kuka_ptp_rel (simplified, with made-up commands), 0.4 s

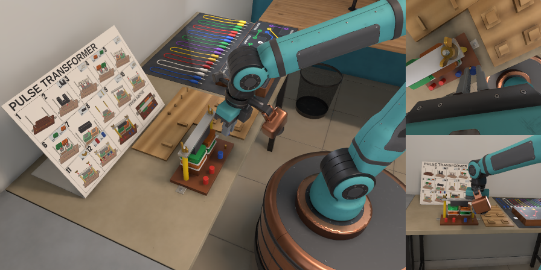R joints 1 -20 131 -8 62 -134, 455 -35 72, 13 -13 -98, -69 -72 1, 14. Camera 575 639 726, -5 -71 -70, -100 8 0

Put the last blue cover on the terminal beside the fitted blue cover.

PTP_REL {A1 -0.81, A2 0.72, A3 1.33, A4 -0.44, A5 -1.77, A6 1.24}
GRIP(0.2)
